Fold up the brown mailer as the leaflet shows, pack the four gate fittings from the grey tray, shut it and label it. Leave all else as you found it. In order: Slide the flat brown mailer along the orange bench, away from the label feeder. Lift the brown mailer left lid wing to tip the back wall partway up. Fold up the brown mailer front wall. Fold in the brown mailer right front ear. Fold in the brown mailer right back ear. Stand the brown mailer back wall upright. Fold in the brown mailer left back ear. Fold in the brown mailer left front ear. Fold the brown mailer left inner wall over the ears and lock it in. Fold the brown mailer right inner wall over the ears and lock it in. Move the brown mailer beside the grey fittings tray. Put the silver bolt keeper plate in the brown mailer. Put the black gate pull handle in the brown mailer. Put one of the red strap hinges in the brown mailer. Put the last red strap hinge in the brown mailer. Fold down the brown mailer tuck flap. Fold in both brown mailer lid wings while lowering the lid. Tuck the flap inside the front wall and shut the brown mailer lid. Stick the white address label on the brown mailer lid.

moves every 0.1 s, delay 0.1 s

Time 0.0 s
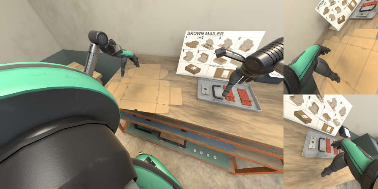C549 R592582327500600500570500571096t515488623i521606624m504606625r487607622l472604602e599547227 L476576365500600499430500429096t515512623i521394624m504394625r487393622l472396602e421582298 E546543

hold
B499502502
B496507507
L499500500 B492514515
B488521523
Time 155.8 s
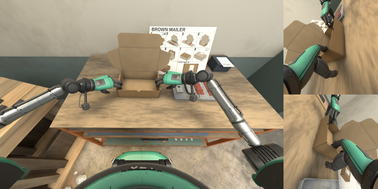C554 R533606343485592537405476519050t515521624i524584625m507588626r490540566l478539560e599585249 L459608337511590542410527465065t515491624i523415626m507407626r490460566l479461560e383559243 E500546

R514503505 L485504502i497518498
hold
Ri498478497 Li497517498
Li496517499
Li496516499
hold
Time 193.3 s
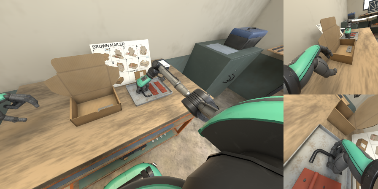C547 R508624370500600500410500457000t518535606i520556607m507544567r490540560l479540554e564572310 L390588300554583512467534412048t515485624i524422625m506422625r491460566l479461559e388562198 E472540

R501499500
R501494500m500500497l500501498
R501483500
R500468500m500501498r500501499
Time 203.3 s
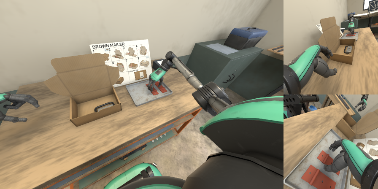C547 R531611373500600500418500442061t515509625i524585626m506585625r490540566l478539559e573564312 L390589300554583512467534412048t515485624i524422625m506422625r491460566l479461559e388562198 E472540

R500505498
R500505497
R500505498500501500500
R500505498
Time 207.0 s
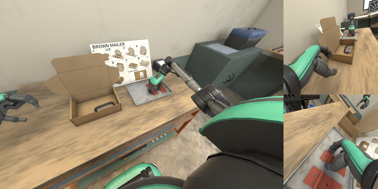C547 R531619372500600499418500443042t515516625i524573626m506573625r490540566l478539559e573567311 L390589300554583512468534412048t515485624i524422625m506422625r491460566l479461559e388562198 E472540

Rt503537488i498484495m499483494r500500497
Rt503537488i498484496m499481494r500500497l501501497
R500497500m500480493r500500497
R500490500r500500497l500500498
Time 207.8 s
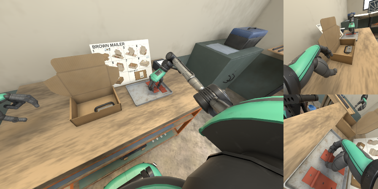C547 R531612372500600500417500444037t515520624i523571625m507574626r490540559l479540553e575566311 L390588299554583512467534412048t515485624i524422625m506422625r491460566l479461559e388562198 E472540

R446474475500524500500
R439476471500528501500r500501499l500501499
R438477469500530501500
R438479469500530501500
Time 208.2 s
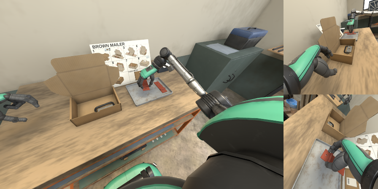C547 R510599362501600500403501474037t515520624i522570625m505574626r490541557l478541552e578570307 L390589299554583512467534412048t515485624i524422625m506422625r491460566l479461559e388562198 E472540

R438481468500530501500r499501499
R437483468500530501500
R437486468500530501500
R436489468501530501500
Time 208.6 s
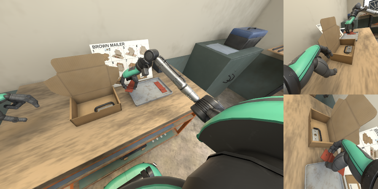C547 R485592349501600499401501515037t515520624i522570625m505574626r490542556l478542551e574575304 L390589299554583512467534412048t515485624i524422625m506422625r491460566l479461559e388562198 E472540

R435494468501529501500
R435497469500528501500
R435501470500526501500
R434504471500525500500
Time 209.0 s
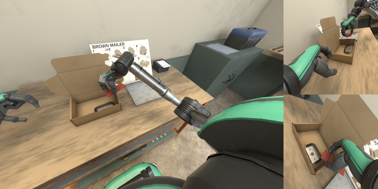C547 R460590336500600499414500552037t515520624i522570625m505574626r490542556l478542551e557580305 L390589299554583512467534412048t515485624i524422625m506422625r491460566l479461559e388562198 E472540

R434507472500523500500e438495495
R434509473500522500500e439488494
R446516479501518500500e451490491
R465526486501511500500
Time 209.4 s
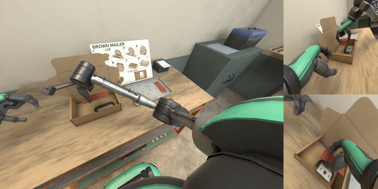C547 R433593324500600499434500575037t515520624i522570625m505574626r490542556l478542551e532578302 L390589299554583512467534412048t515485624i524422625m506422625r491460566l479461559e388562198 E472540

R485536494500505500500
R497540498500502500500
R501534500t502535488i500485496m500478490r500501500
R501518501
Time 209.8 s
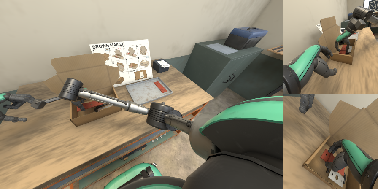C547 R427607322500600500440500580037t515520624i522570625m505574626r490542556l478542551e525580297 L390588299554583512467534412048t515485624i524422625m506422625r491460566l479461559e388561198 E472540

hold
R501499500
hold
hold
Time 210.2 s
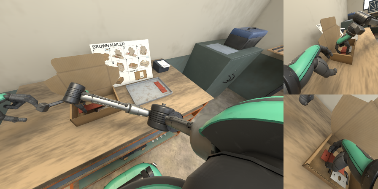C547 R427609322499600500440500580037t514520624i524570625m507574626r490543556l478542551e526581297 L390588299554583512468534412048t515485624i524422625m506422625r491460566l479461559e388561198 E472540

R501501500
R500504500
R500505500
R500505499t505535489i499486496
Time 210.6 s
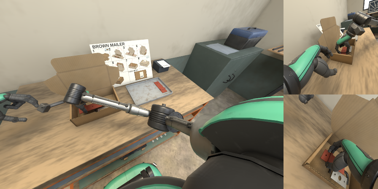C547 R427611322500600500440500580037t514520624i524570625m507574626r490543556l478542551e526582296 L390588299554583512468534412048t515485624i524422625m506422625r491460566l479461559e388562198 E472540

R500504499
R501505500
R500504500
R500505500
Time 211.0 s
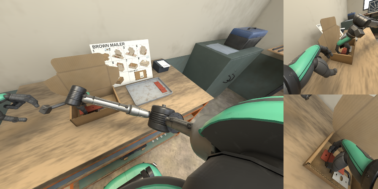C547 R427613322500600500440500580037t515520624i524570625m507574626r490543556l478542551e526582296 L390588299554583512468534412048t515485624i524422625m506422625r491460566l479461559e388562198 E472540

R500504500
R501505500
R501504500
R500505499
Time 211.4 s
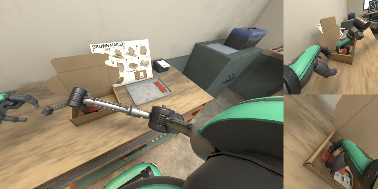C547 R427615322500600500440500580037t515520624i524570625m507574626r490543556l478542551e527583295 L390588299554583512468534412048t515485624i524422625m506422625r491460566l479461559e388562198 E472540

R500505500
R500505500
R501503500
hold
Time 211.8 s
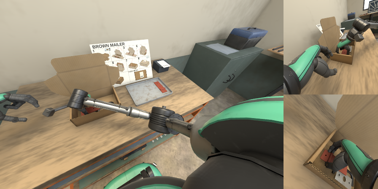C547 R427617322500600500440500580037t515519624i524570625m507574625r490543556l478542551e527583295 L390588300554583512467534412048t515485624i524422625m506422625r491460566l479461559e388562198 E472540

R500499500
hold
hold
hold
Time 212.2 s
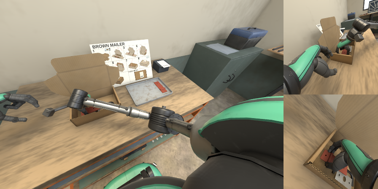C547 R427617322500600500440500580037t515519624i524570625m507574625r490543556l478542551e526583295 L390588299554583512467534412048t515485624i524422625m506422625r491460566l479461559e388562198 E472540

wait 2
R501499500t502526494i499490498m499484495
R501498500t501508499i500497500m500495499
R501498500t500499500i500501500m500501500
R500498500t500499500i500502500m500501500
R500497500t500498500i500503500m500501500
R500494499t500498500i500503500m500501500
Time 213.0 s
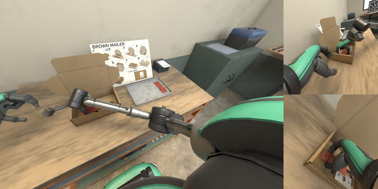C547 R427616322500600500440500580041t515518625i524571625m507576626r490543556l478542551e527583295 L390588299554583512467534412048t515485624i524422625m506422625r491460566l479461559e388562198 E472540

R501477499t500494500i500506500m500505500r500499502l500499501
R501459499t500492500i500510500m500509500r500498503l501498503
R504449500500499500500t500494500m500506500r501497505l501497504
R512454502500497500500r500499506l501499505
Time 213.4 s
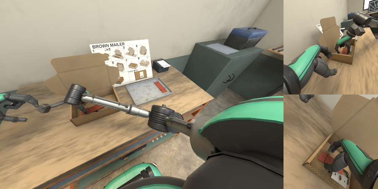C547 R427608322499600500440500580051t515512625i524577625m507581626r490542558l478541552e526582296 L390588299554583512467534412048t515485624i524422625m506422625r491460566l479461559e388562198 E472540

R532468510500490500500i500502500
R552482519499484499500t500501500r500500504l500500503
R564493525499480499500t500501500r500500502e565502517
R566496527500478500500r500500502l500500502
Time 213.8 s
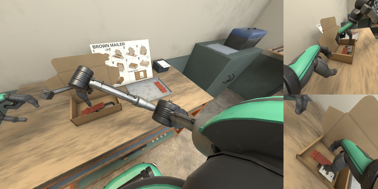C547 R439594326500600500431500572058t515510625i524583625m507583626r490541564l479539558e534580302 L390589300554583512468534412048t515485624i524422625m506422625r491460566l479461559e388562198 E472540

R566498528500477500500r500500501
R566498530500476500500
R565501532499474499500
R564503533499473499500
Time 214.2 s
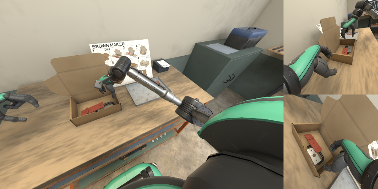C547 R464593337500600500412499548058t515510625i524583625m507583626r490540566l478539559e561578306 L390588299554583512468534412048t515485624i524422625m506422625r491460566l479461559e388561198 E472540

R564506534499472500500
R563507534500471500500
R563509533500470500500
R562511532500470500500
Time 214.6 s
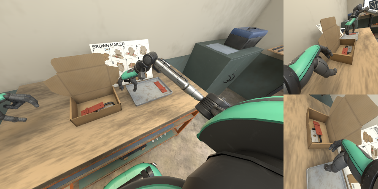C547 R486595349500600500401500516058t515510625i524583625m507583626r490540566l478539559e579571305 L390588299554583512468534412048t515485624i524422625m506422625r491460566l479461559e388561198 E472540

R563513531500472500500
R563513530500473499500
R563513529500475499500
R563513528500477499500
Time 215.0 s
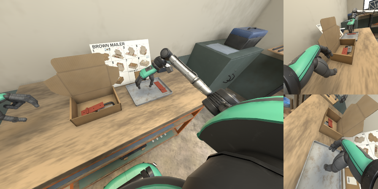C547 R514600364500600500404500473058t515510625i524583625m507583626r490540566l478539559e583566306 L390588299554583512468534412048t515485624i524422625m506422625r491460566l479461559e388561198 E472540

R563513530500480499500
R561513530501483499500
R547518524501488499500
R531522516500492498500
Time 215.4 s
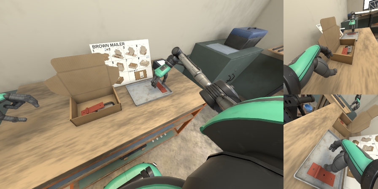C547 R539605376499600500415499447058t515510625i524583625m507583626r490540566l478539559e578560313 L390588299554583512468534412048t515485624i524422625m506422625r491460566l479461559e388561198 E472540

R514517508
R505507503501498498500
R500501500
hold
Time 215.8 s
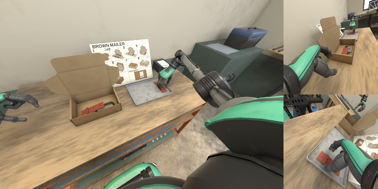C547 R547611380499600499419499441058t515510625i524583625m507583626r490540566l478539559e571556317 L390588299554583512468534412048t515485624i524422625m506422625r491460566l479461559e388561198 E472540

hold
hold
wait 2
R499500500
hold
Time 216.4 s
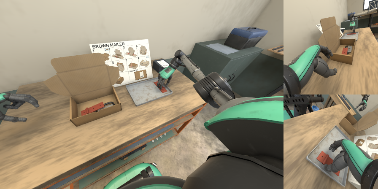C547 R547611380500600500419500441058t515510625i524583625m507583626r490540566l478539559e572556316 L390588299554583512467534412048t515485624i524422625m506422625r491460566l479461559e388561198 E472540

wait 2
R500501499
R500503498
R500505498
R500505498
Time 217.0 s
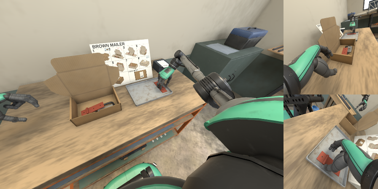C547 R547612380500600500419500441058t515510625i524583625m507583626r490540566l478539559e572556316 L390588299554583512467534412048t515485624i524422625m506422625r491460566l479461559e388561198 E472540

R500506498500501500500
R500506498
R500506499
R500505499
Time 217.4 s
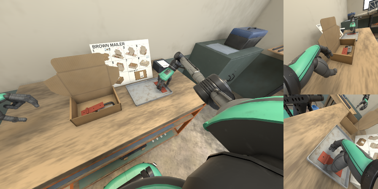C547 R547614379500600500419500442058t515510625i524583625m507583626r490540566l478539559e573558315 L390588299554583512467534412048t515485624i524422625m506422625r491460566l479461559e388561198 E472540

R500506499
R500506499
R499506500
R499505500
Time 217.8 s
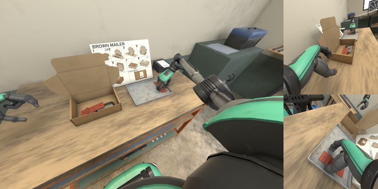C547 R547617379500600500419500442058t515510625i524583625m507583626r490540566l478539559e572558315 L390588299554583512467534412048t515485624i524422625m506422625r491460566l479461559e388561198 E472540

R499505499
R499506499
R499506499
R500499500m499501500
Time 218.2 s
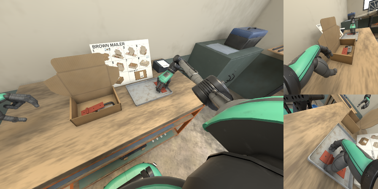C547 R546619379500600500419500442058t515510625i524583625m507583625r490540566l478539559e571559315 L390588299554583512467534412048t515485624i524422625m506422625r491460566l479461559e388561198 E472540

hold
Ri500501500
hold
hold
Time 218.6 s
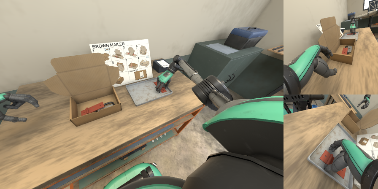C547 R546619378500600500419500442058t515510625i524583625m506584625r490540566l478539559e571559315 L390588299554583512467534412048t515485624i524422625m506422625r491460566l479461559e388561198 E472540

hold
Rt500504500i500496500m500496500
R500500500t500505500i500495500m500495500
Ri500495500m500495500
Rt500499500i500495500m500495500
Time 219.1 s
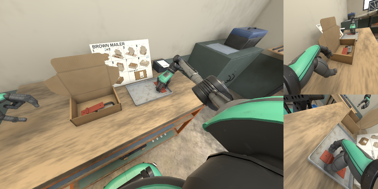C547 R546619379500600500419500442052t515513625i524580625m506580625r490540566l478539559e571559315 L390588299554583512467534412048t515485624i524422625m506422625r491460566l479461559e388561198 E472540

Ri500495500m500495500
Ri500495500m500495500
Ri500495500m500495500
Ri500495500m500495500
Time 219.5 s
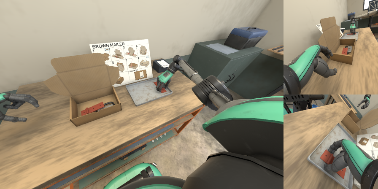C547 R546619379500600500419500442047t515512625i524574625m506574625r490540566l478539559e571559315 L390588299554583512467534412048t515485624i524422625m506422625r491460566l479461559e388561198 E472540

Ri500499500m500495500
Ri500501500m500495500
Rt500503500i500499500m500499500
Rt501517498i499491499m500494498r500500499l501500499
Rt502530494i498485496m500488495r500500497l501500497
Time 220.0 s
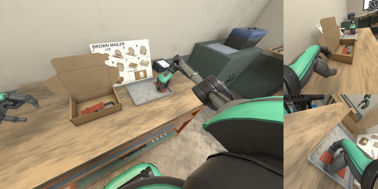C547 R546619379500600500419500442045t515511625i524572625m506569626r490540566l478539559e571559315 L390588299554583512467534412048t515485624i524422625m506422625r491460566l479461559e388561198 E472540

Rt503537490i498483495m500483493
Rr500500497
Rt503537490i499483496m499479492r500500497l501500498
R500498500l501500498
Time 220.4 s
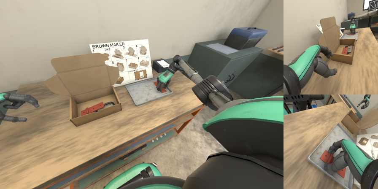C547 R546618379500600500419500442038t515515624i523567625m507570625r490540563l479539557e571559315 L390588299554583512467534412048t515485624i524422625m506422625r491460566l479461559e388561198 E472540

R500491500i498483495r500500497l500500498
R500481499r500500497l500500498
R498468499
R490463495500503500500t503537489m499479490r500501497l500501498
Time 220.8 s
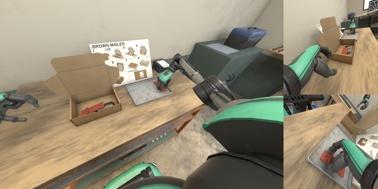C547 R546615378500600500419500442038t515515624i524567626m506569626r490540560l479539554e573559315 L390588299554583512467534412048t515485624i524422625m506422625r491460566l479461559e388561198 E472540

R469471487500511500500
R449482477500519500500
R438487471500525500500r499501499l500501499
R435485469500528501500e518517480
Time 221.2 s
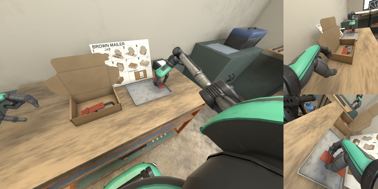C547 R536604374501600500412501453038t514515624i523567626m505569626r490541557l479540552e580562310 L390588299554583512467534412048t515485624i524422625m506422625r491460566l479461559e388561198 E472540

R434484469500530502500e513513484
R435484469500530502500r500502499l500501499
R435485469500530501500
R434485469500529501500
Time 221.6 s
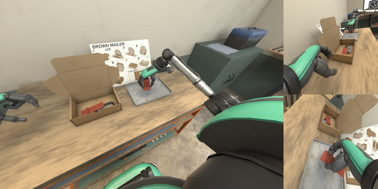C547 R510599361501600500400501490037t514516624i523567626m505569626r490542556l478541551e585568304 L390588299554583512467534412048t515485624i524422625m506422625r491460566l479461559e388562198 E472540

R434486469501529501500
R434488470501529501500
R434491471500529501500
R433494472500529501500
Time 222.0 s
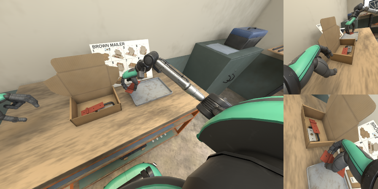C547 R485594349501600500405501530037t514515624i523567626m505569626r490543556l478542551e577573305 L390588299554583512467534412048t515485624i524422625m506422625r491460566l479461559e388561198 E472540

R432497473500528501500
R432500474501528501500
R434504476501527500500
R442510479501524500500
